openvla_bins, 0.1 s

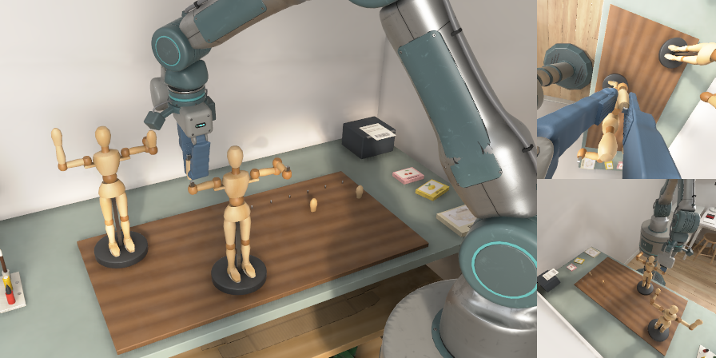R -140 -21 1094, 0 81 59, -44 -53 72, 15. Camera 844, 0 -86 -51

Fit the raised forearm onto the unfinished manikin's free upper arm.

128 130 129 129 128 128 33
